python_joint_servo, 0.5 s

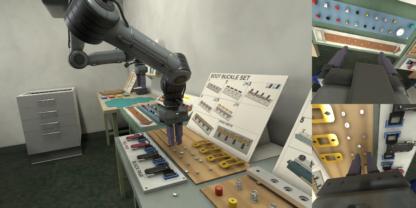R joints -2 39 -30 87 -54 -49 -12, 301 -309 850, 0 0 -100, -99 -10 0, 21. L joints -13 -2 9 113 3 -100 -12, 351 303 1003, 0 0 -100, 0 -100 0, 94. Torso joints 675. Base. Camera 28 -943 1130, 31 93 -20, 94 -33 -7
right.servo_j([-0.038, 0.682, -0.522, 1.518, -0.941, -0.855, -0.213])
right.gripper.move(0.021)
left.servo_j([-0.225, -0.028, 0.159, 1.970, 0.049, -1.743, -0.209])
left.gripper.move(0.094)
torso.move(0.675)
base.move(0.000, 0.000, 0.000)

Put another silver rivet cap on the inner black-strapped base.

right.servo_j([-0.003, 0.688, -0.536, 1.447, -0.907, -0.814, -0.285])
